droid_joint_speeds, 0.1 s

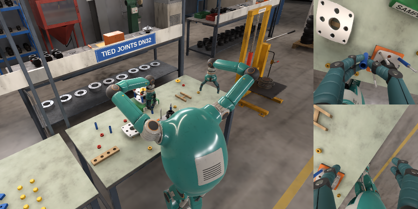R joints 29 124 -3 111 123 -86 155, 367 -412 222, 0 0 -100, -66 -75 1, 121, tips 0 -70 145, 12 68 146, -12 68 147. L joints 132 56 -94 108 -64 79 15, 426 70 182, 0 -1 -100, 50 -86 1, 4, tips 0 10 144, 12 -11 146, -12 -11 145. Torso joints 441. Base. Camera -786 547 1111, 76 -32 -57, -42 -90 -5

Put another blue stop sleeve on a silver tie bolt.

[0.09, 0.00, -0.05, 0.01, 0.01, -0.02, 0.00, 0.05, 0.000, 0.000, 0.000, 0.000, 0.000, 0.000, 0.000, 0.000, 0.000, 0.17, -0.63, 0.11, -0.57, 0.17, 0.13, -0.29, 1.00, 0.000, 0.000, 0.000, 0.000, 0.000, 0.000, 0.000, 0.000, 0.000, -0.006, 0.000, 0.000, 0.00]
